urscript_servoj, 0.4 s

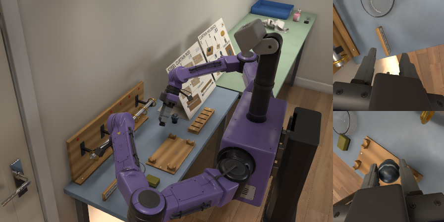R joints 113 71 64 116 -45 -67 21, 470 -196 138, 11 53 -84, 57 -73 -38, 39. L joints 100 60 90 115 -51 -102 -39, 477 194 180, 13 -15 -98, -80 57 -19, 45. Torso joints 702. Base. Camera -23 1049 1073, 30 -78 -55, -92 -38 4
servoj([1.9658, 1.2431, 1.1203, 2.0298, -0.7939, -1.1684, 0.3648]) # right
rq_move(150) # right
servoj([1.7515, 1.0457, 1.5637, 2.0059, -0.8950, -1.7735, -0.6808]) # left
rq_move(133) # left
set_torso([0.702])
set_base([0.000, 0.000, 0.0000])

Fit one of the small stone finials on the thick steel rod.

servoj([1.7676, 1.1340, 1.2838, 1.8980, -0.3255, -1.1091, -0.2274]) # right
rq_move(177) # right
servoj([1.7830, 0.7440, 1.5659, 2.1639, -1.1381, -1.9183, -0.7827]) # left
set_base([0.000, 0.000, -0.0002])
